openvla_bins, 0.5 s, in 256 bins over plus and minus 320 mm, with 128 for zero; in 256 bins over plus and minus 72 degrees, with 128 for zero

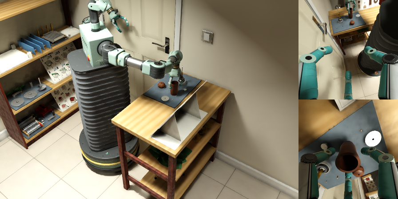R 185 -112 2129, 2 78 63, -99 -6 9, 74, tips 0 -45 147, 39 22 146, -39 22 147. L -226 -592 2388, 55 84 -3, -51 31 -81, 90, tips 0 53 147, 46 -26 147, -46 -26 147. Base. Camera 2183, -2 -77 -63

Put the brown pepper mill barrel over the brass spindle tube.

128 128 128 128 128 128 108 128 131 128 125 127 128 131 126 128 128 128 128 128 128 128 161 128 128 128 128 128 128 128 128 128 128 128 128
